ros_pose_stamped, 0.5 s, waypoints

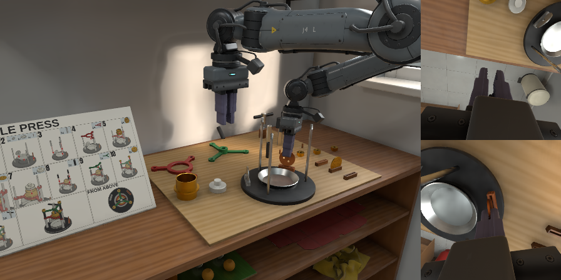R 310 -5 84, -8 15 -99, 49 -85 -17, 2. L 210 310 281, 0 1 -100, 0 -100 -1, 13. Base. Camera -401 715 505, 80 -48 -36, -51 -86 -1
right_pose: {position: {x: 0.3104, y: -0.0049, z: 0.0835}, orientation: {x: -0.962, y: -0.259, z: 0.022, w: 0.082}}
right_gripper: {position: 0.0019}
left_pose: {position: {x: 0.2099, y: 0.3104, z: 0.2808}, orientation: {x: -1.000, y: 0.001, z: 0.001, w: 0.003}}
left_gripper: {position: 0.0126}
base: {forward: 0.0000, left: 0.0000, turn_left: 0.000}

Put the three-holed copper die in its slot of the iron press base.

right_pose: {position: {x: 0.3122, y: -0.0083, z: 0.0784}, orientation: {x: -0.961, y: -0.259, z: 0.025, w: 0.099}}
right_gripper: {position: 0.0000}
left_pose: {position: {x: 0.2099, y: 0.3104, z: 0.2809}, orientation: {x: -1.000, y: 0.001, z: 0.001, w: 0.004}}
base: {forward: 0.0000, left: 0.0003, turn_left: 0.000}
